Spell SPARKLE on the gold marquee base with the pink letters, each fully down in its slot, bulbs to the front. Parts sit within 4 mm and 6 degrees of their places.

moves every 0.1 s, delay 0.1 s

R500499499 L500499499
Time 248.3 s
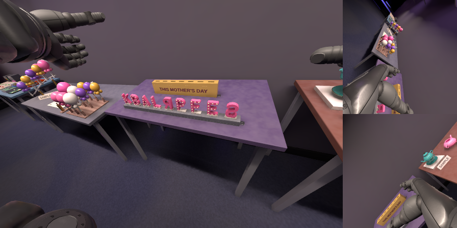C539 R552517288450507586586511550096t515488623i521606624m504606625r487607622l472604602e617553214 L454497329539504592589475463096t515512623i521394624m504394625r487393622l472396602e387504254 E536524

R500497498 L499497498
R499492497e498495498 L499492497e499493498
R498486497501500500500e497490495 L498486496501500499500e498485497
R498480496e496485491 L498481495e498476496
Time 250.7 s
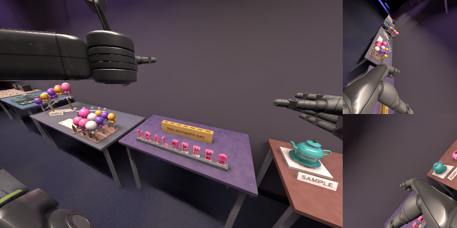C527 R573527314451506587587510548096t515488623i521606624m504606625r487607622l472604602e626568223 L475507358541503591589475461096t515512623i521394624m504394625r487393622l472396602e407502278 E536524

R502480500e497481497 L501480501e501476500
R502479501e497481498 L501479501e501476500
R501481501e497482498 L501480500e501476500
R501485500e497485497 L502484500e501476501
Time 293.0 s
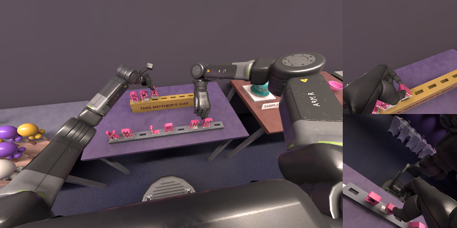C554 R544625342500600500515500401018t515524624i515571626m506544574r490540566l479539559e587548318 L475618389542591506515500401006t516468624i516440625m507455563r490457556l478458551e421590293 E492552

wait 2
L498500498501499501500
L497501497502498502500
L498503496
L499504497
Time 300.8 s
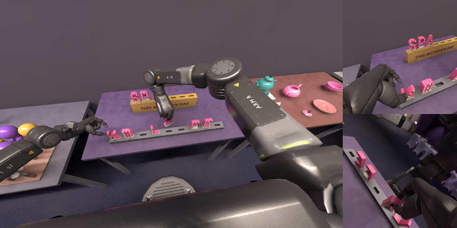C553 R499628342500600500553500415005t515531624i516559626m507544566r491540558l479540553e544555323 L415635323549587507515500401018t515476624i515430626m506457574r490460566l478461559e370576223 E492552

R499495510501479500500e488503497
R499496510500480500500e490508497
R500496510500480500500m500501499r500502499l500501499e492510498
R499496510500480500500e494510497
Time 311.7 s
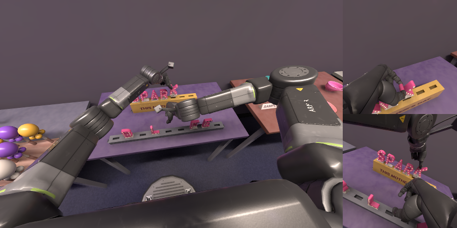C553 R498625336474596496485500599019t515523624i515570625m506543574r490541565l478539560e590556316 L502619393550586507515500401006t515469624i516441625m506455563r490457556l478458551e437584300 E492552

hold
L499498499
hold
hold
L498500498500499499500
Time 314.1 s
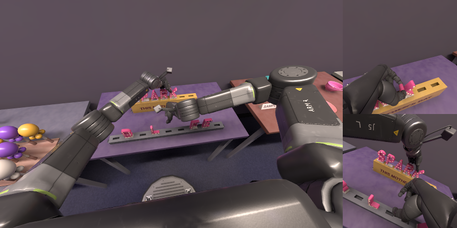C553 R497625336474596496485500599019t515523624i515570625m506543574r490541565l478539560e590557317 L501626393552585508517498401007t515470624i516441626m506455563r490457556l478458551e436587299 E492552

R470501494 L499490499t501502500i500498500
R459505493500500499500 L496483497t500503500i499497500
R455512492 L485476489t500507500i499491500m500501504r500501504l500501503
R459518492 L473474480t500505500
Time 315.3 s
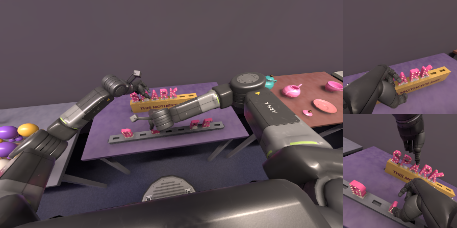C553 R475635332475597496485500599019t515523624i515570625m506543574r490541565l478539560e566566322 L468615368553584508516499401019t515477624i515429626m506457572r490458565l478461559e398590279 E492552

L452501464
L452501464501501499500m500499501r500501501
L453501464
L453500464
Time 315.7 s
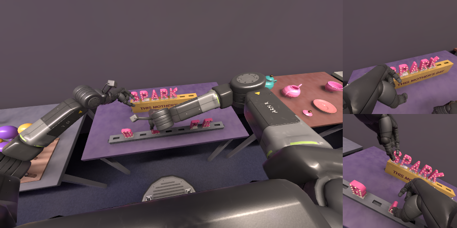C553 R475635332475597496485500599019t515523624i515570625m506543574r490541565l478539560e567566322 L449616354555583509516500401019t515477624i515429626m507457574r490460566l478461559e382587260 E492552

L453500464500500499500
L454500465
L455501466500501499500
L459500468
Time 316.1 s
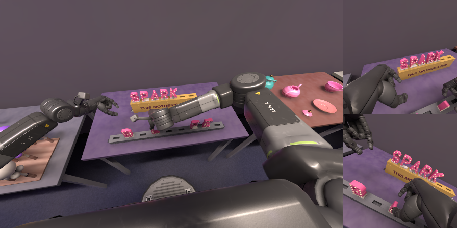C553 R476635332475597496485500599019t515523624i515570625m506543574r490541565l478539560e567566322 L429616340556582509516500401019t515477624i515429626m507456574r490460566l478461559e371577241 E492552

L468499476
L479499484
R501499500 L490499492
hold
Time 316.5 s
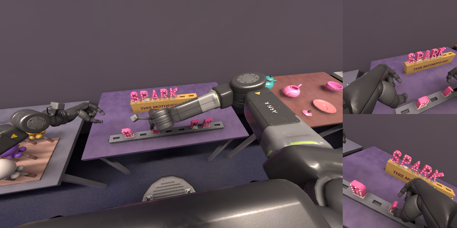C553 R476635332475597496485500599019t515523624i515570625m506543574r490541565l478539560e567566323 L416616330557582509515501401019t515477624i515429626m507456574r490460566l478461559e367566228 E492552

hold
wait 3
L502499499
R502499500 L503500500
hold
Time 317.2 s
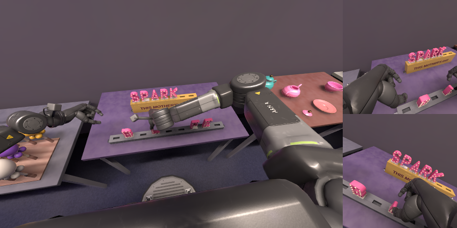C553 R476635332475597496485500599019t515523624i515570625m506543574r490541565l478539560e567566322 L415617329557582509515500401019t515477624i515429626m507456574r490460566l478461559e367565227 E492552

hold
R501499499 L501498499
hold
hold
R501503499
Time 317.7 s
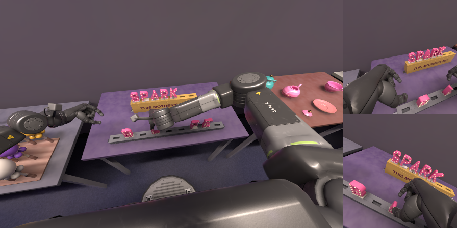C553 R476635333475597496485500599019t515523624i515570625m506543574r490541565l478539560e567566322 L415617329557582509515500401019t515477624i515429626m507456574r490460566l478461559e367566228 E492552

R501507499
R501512499
R501515500t500503500i500499500
R501515500t500505500i500496500
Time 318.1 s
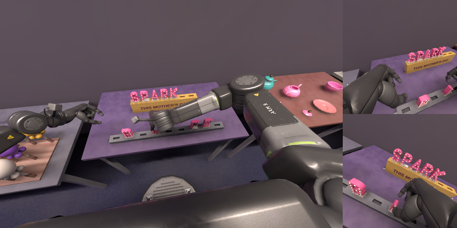C553 R476638332475597496485500599019t515523624i515570625m506543574r490541565l478539560e567567322 L415617329557582509515500401019t515477624i515429626m507456574r490460566l478461559e367566228 E492552

R501511500t500505500
R501506499t500505500i500496500
Rt500505500i500496500
Rt500504500i500496500
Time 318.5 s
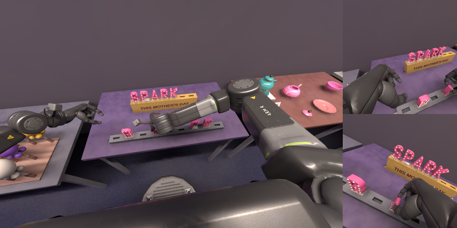C553 R476643332475597496485500599011t515529624i515566625m506543574r490541565l478539560e566571321 L415617329557582509515500401019t515477624i515429626m507456574r490460566l478461559e367566227 E492552

Rt500504500i500496500
Rt500504500i500495500
R501498500t500502500i500495500
R501493500t500503499i500497499
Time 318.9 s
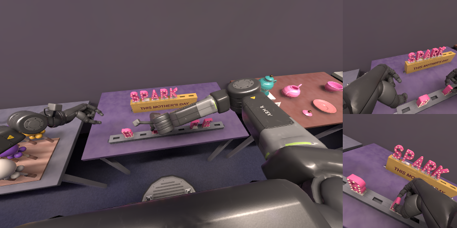C553 R476643332475597496485500599006t515532625i515563626m506544574r490541565l478539560e566571321 L415617329557582509515500401019t515477624i515429626m507456574r490460566l478461559e367566228 E492552

R501486500t501508497i501493497m500500498r500500499l500500498
R501475503t501513496i502490496m500500497r500500497l501500497
R500468508t501512496
R500467524m500500497r500500497l501501497
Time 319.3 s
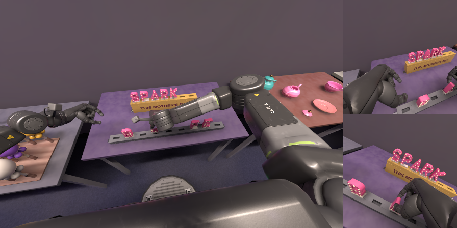C553 R476636333475597496485500599004t515533624i516562625m506544572r490541564l479539557e567567322 L415617329557582509515500401019t515477624i515429626m507456574r490460566l478461559e367566227 E492552

R502471539i501490497m500500497r500500497
R516477546m500500497l500500498
R533483543m500500497r500500497l500500498e530481496 L502499500
R545485538e538482493
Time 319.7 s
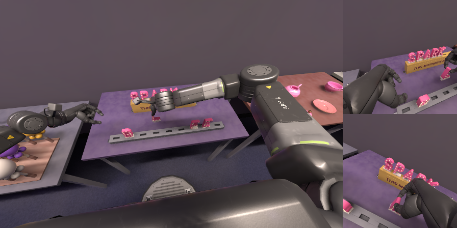C553 R479626348475597496485500599004t515534624i515562625m506544569r490541560l479540555e571559323 L415617329557582509515500401019t515477624i515429626m507456574r490460566l478461559e367566227 E492552

R550486533m500500497r500501497l500501498
R552488528
R553488527m500500497r500501498l500501498
R552489529
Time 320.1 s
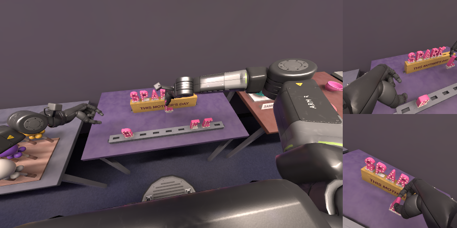C553 R499620362475597496485500599004t515534624i515562625m506544566r490541558l479541553e587553319 L415616329557582509515500401019t515477624i515429626m507456574r490460566l478461559e367566227 E492552

R550490531
R544490539m500501498r499501499l500501499
R535491544
R519495550e488496506
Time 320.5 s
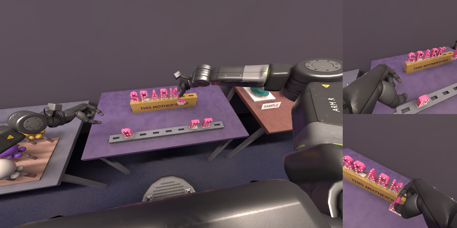C553 R517617376475597496485500599004t515534624i515562625m506545563r490542556l478542551e598550313 L415616329556582509515500401019t515477624i515429626m507456574r490460566l478461559e366566228 E492552

R505500551
R497505540
R496508525
R498506511
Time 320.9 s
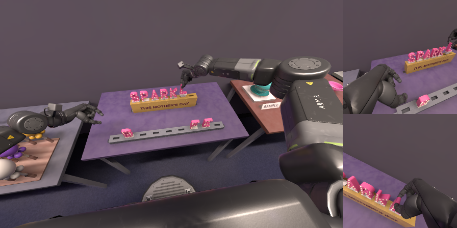C553 R520618394475597496485501599004t515534624i515562625m506545562r490542556l478542551e591550317 L415617329557582509515500401019t515477624i515429626m507456574r490460566l478461559e367566227 E492552

R500502503
hold
hold
hold
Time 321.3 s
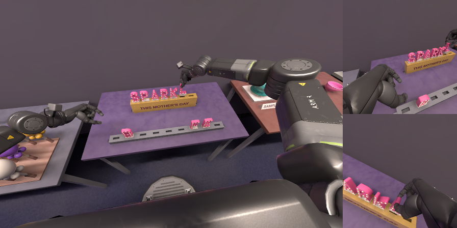C553 R519619396475597496485500599004t515534624i515562625m506545562r490542556l478542551e588552318 L415617329556582509515500401019t515477624i515429626m507456574r490460566l478461559e366565227 E492552

R501500498501500500500
R500501496502500498500
R500502495504500497500
R499503496
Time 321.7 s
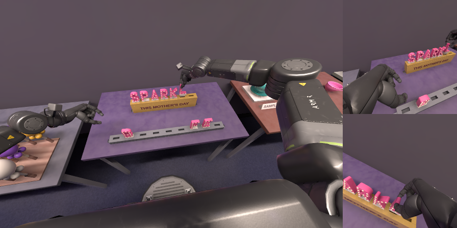C553 R519620395476597498485499599004t515534624i515562625m506545562r490542556l478542551e588552318 L415617329557582509515500401019t515477624i515429626m507456574r490460566l478461559e367566227 E492552

R500504498
R501505499
R501505500
R501505499
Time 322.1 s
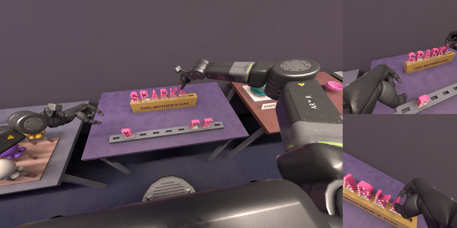C553 R519622395477597500485497599004t515534624i515562625m506545562r490542556l478542551e588552318 L415617329557582509515500401019t515477624i515429626m507456574r490460566l478461559e367566227 E492552

R501505499
R501504499
R501504499
R501504499
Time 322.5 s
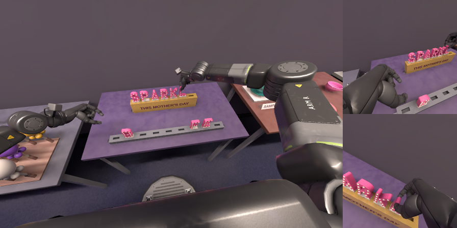C553 R519624395477597500485497599004t515534624i515562625m506545562r490542556l478542551e588554318 L415617329557582509515500401019t515477624i515429626m507456574r490460566l478461559e367566227 E492552

R501505499
hold
hold
hold
Rt500505499i501494499
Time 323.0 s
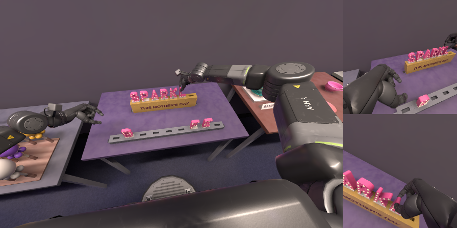C553 R519626395477597500485497599006t515533624i515563625m506545562r490542556l478542551e587555318 L415617329557582509515500401019t515477624i515429626m507456574r490460566l478461559e367566227 E492552

Rt500499500i500499500
R501499499i500501500
R501497499t500498500i500502500
R501491499t500498500i500502500
R503484497t500497500i500503500
R511477487t500493500i500505500m500499504r500500503l501498502
R521475475500500501500r500499504l500499503
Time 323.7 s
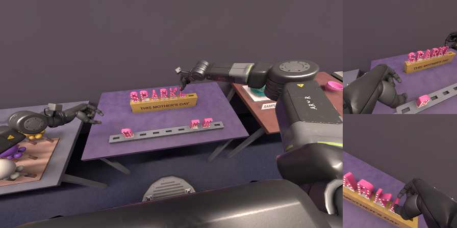C553 R520622394477597500485497599010t515530624i515566625m506545563r490542556l478542551e588553318 L415617329557582509515500401019t515477624i515429626m507456574r490460566l478461559e367566227 E492552

R530484463499500503500t500495500m500500506r501497504l501498506e543487477
R536497457498500505500m500500506r500499505l500499503e547495471
R538506454497500506500i500501500m500500506l501498503e548503466
R538508454497500506500m500500502r500500504l501499503e546505462
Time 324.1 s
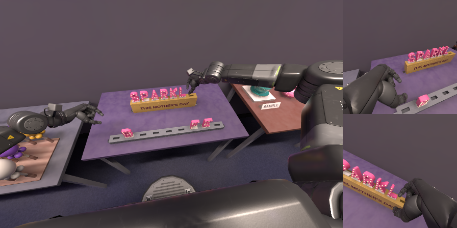C553 R531617380473596499485497599017t515524624i515569625m507544570r490540562l478540556e604549309 L415617329557582509515500401019t515477624i515429626m507456574r490460566l478461559e366566227 E492552

R538509453498500506500m500500502r500500502e544505458
R537509454498500506500m500500502r500500502
R537513453498500506500r500500502l500500501
R536515456498500506500
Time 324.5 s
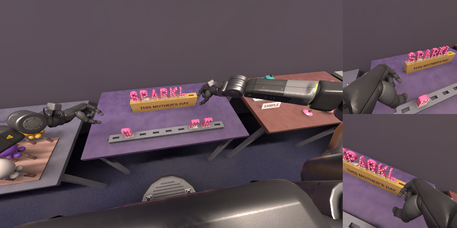C553 R546620361465594496486499599018t515524624i515570625m507544573r490540565l479539559e622550293 L415616329557582509515500401019t515477624i515429626m507456574r490460566l478461559e366565227 E492552

R533522460498499505500m500500501
R527527467498499504500
R516528479
R507522491499500501500
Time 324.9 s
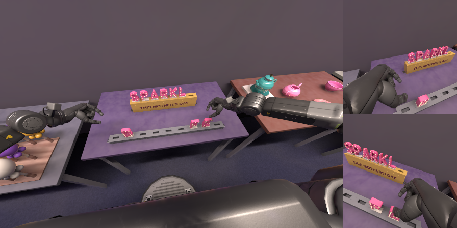C553 R558630346459591494486500599018t515524624i515570625m507544574r490540566l479539559e632554276 L415616329556582509515500401019t515477624i515429626m507456574r490460566l478461559e366565228 E492552

R502513499
R500505501
hold
hold
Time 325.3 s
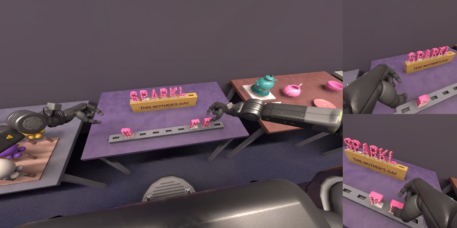C553 R559634345459591494485500599018t515524624i515570625m507544574r490540566l479539559e633556275 L415616329556582509515500401019t515477624i515429626m507456574r490460566l478461559e366565227 E492552

hold
hold
hold
R499499501
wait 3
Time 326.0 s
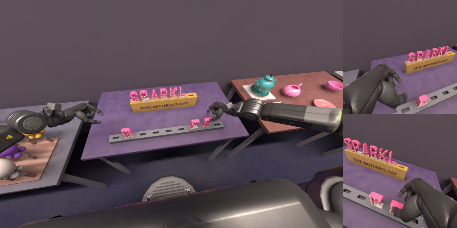C553 R558634345459591494486500599018t515524624i515570625m507544574r490540566l479539559e633556275 L415616329556582509515500401019t515477624i515429626m507456574r490460566l478461559e366565227 E492552

R500503501
R501507501
R501512501
R501514500t500502500i500497500
R500512500500500501500t500504500i500495500
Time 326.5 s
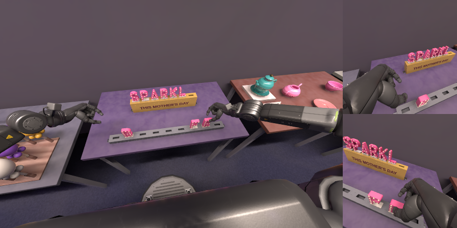C553 R559637345459591494486500599018t515524624i515570625m507544574r490540566l479539559e632556276 L415616329556582509515500401019t515477624i515429626m507456574r490460566l478461559e366565228 E492552

R500509500i500495500
R500505500t500504500i500495500
Rt500503500i500495500
Rt500503500i500495500
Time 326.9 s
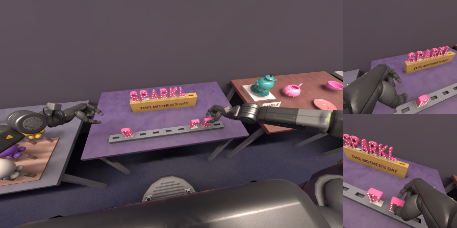C553 R559641345458590494485500599011t515528624i515565626m507544574r490540566l479539559e631558277 L415616329556582509515500401019t515477624i515429626m507456574r490460566l478461559e366565227 E492552

R500499500t500503500i500494500
Rt500504500i501494500
R500498500t500501500i500497499
R500493500t500506498i501494497m500500499r500500498l500501499
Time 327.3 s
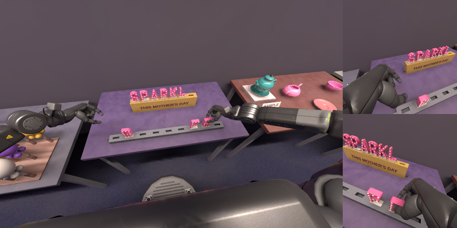C553 R559641345458591494485500599007t515530625i515560626m507544574r490540566l479539559e631558277 L415616329556582509515500401019t515477624i515429626m507456574r490460566l478461559e366565227 E492552

R500486501t501510497i502490496m500500497r500500497l501500497e502491497
R500476503t501512496
R498469508i502490497m500500497r500500497l501501497
R496469523t501511497m500500497r500500497l501501497
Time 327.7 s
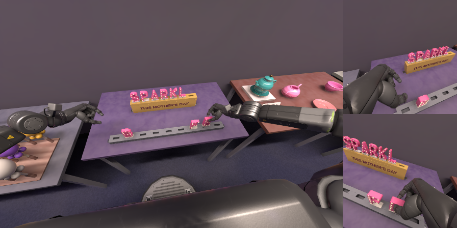C553 R559637346458591494486500599006t515531624i516559625m507544572r490540564l479539557e632556277 L415617330556582509515501401019t515477624i515429626m507456574r490460566l478461559e366566228 E492552

R492471539i501489496m500500497
R484475548m500500497r500500497l500500498
R477477549e476488539
R471477546m500500497r500501497l500500498e472489540
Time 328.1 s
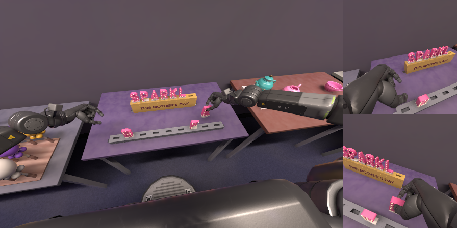C553 R555625359458591494485500599005t515531624i516559625m507544568r490540561l479540554e628553284 L415617330556582509515500401019t515477624i515429626m507456574r490460566l478461559e366566228 E492552

R469477543e469490539
R472482545
R478486549i502490497m500500497r499501498l500501499
R485493552
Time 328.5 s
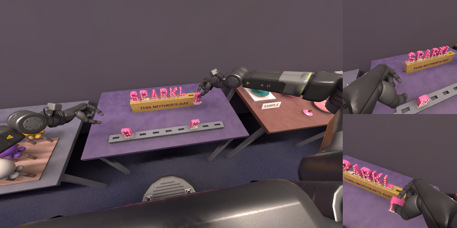C553 R544616377458591493485501599005t515531624i516559625m507544566r490541558l479540552e616548299 L415616329556582509515500401019t515477624i515429626m507456574r490460566l478461559e366565227 E492552

R490501549
R495507536
R498509522m500501499r500502499l500501499
R500506510
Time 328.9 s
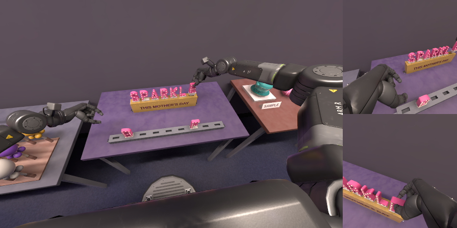C554 R539616396458590493485501599005t515532624i516560625m507544563r490542557l478541551e602552310 L415616329556582509515500401019t515477624i515429626m507456574r490460566l478461559e366565227 E492552

R501501503501500500500
hold
hold
R501500499
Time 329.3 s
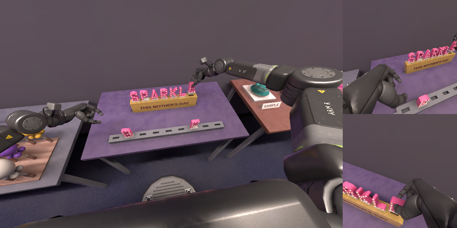C553 R538617399458591493485500599006t515532624i516560625m507545562r490543556l478542550e600554312 L415616329556582509515500401019t515477624i515429626m507456574r490460566l478461559e366565227 E492552

hold
hold
R501499498
hold
hold
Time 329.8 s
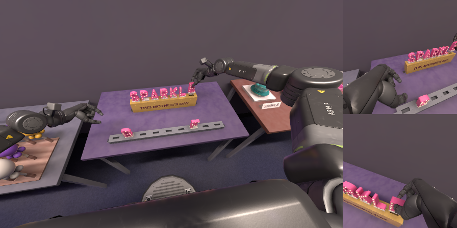C554 R538618399458591494485500599006t515532624i516560625m507545562r490543556l478542550e600555312 L415616329556582509515500401019t515477624i515429626m507456574r490460566l478461559e366565227 E492552

Rt502510497
hold
hold
R501499498500501500500
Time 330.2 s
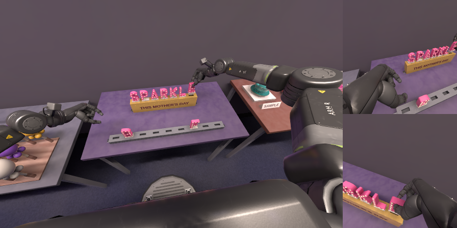C554 R539618399458591494485500599006t516532624i516560625m507545562r490543556l478542550e600555312 L415616329557582509515500401019t515477624i515429626m507456574r490460566l478461559e366565227 E492552

R502501497500504500500
R502503496500505501500
R501504498
R501504499
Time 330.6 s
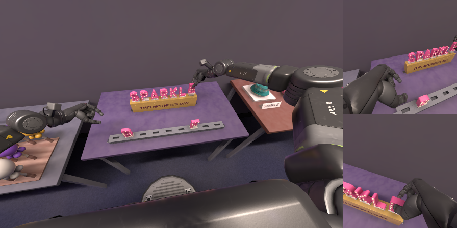C553 R539619398457590495490500599006t516532624i516560625m507545562r490543556l478542550e601554311 L415616329557582509515500401019t515477624i515429626m507456574r490460566l478461559e366565227 E492552

R501504499
R501504499500500499500
R501506499
R501499499500500500500
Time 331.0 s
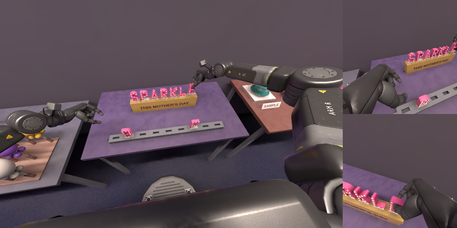C553 R539620399458590496490500600005t516532624i516560625m507545562r490543556l478542550e601554312 L415616329557582509515500401019t515477624i515429626m507456574r490460566l478461559e366565227 E492552

hold
hold
hold
hold
hold
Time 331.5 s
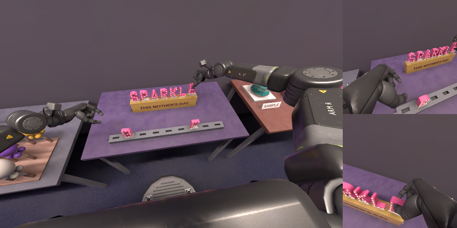C553 R539620398457590496490500600006t516532624i516560625m507545562r490543556l478542550e601554311 L415616329557582509515500401019t515477624i515429626m507456574r490460566l478461559e366565227 E492552

hold
R500498499
R500497499
R500496499501498500500
R501497499503496500500
R501500499
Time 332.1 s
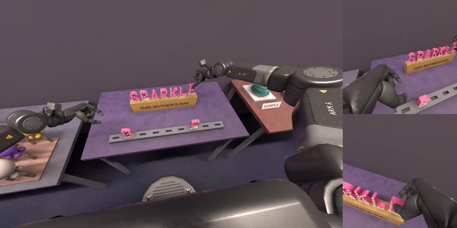C554 R539619398457590496489500599006t516532624i516560625m507545562r490543556l478542550e601554311 L415616329557582509515500401019t515477624i515429626m507456574r490460566l478461559e366565227 E492552

R501503499
R501503499
R501504499
R501506499
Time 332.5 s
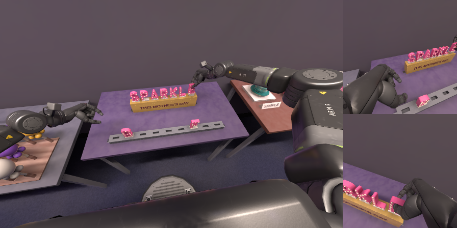C553 R539620398457590497487497599006t516532624i516560625m507545562r490543556l478542550e601555311 L415616329556582509515500401019t515477624i515429626m507456574r490460566l478461559e366565227 E492552

R501508499
R501499499
hold
hold
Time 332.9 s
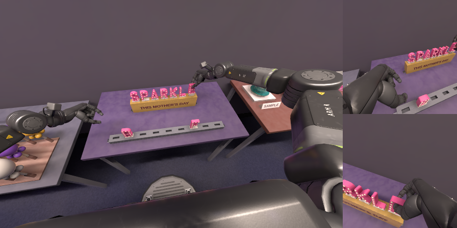C553 R539620399457590497487497599006t517532624i516560625m507545562r490543556l478542550e601556311 L415616329557582509515500401019t515477624i515429626m507456574r490460566l478461559e366565227 E492552

hold
hold
hold
R500498498
R500496498
